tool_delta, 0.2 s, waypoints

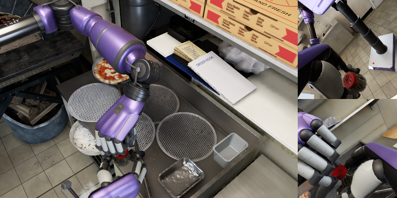R -108 916 552, -7 34 94, 100 0 8, 65, tips 27 33 218, 41 123 219, 11 125 219, -18 76 98, -39 73 89. L -113 867 564, 10 98 -16, 80 2 61, 46, tips 26 -32 218, 26 -132 220, 11 -76 130, -17 -71 115, -37 -69 103. Camera 2106, 0 72 69, 100 0 0

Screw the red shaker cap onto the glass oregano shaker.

R501500500500499500486t502527495i498488497m499488496r500501500l501499500 L497500499497521488501t500500500i499500500m500500500r500500500l501500500
